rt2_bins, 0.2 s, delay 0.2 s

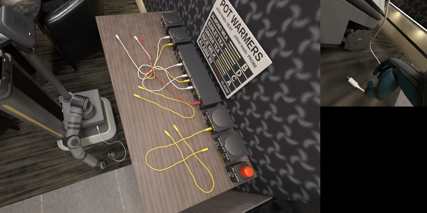R 141 -340 60, -5 10 -99, 90 44 0, 11, tips 14 23 90, 14 56 91, 6 37 62. Base. Camera 288 -558 1591, 26 34 -90, 94 -31 16

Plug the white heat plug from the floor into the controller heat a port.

0 123 132 118 128 128 128 211 128 127 128 128 129 128 128 128 128 128 128 128
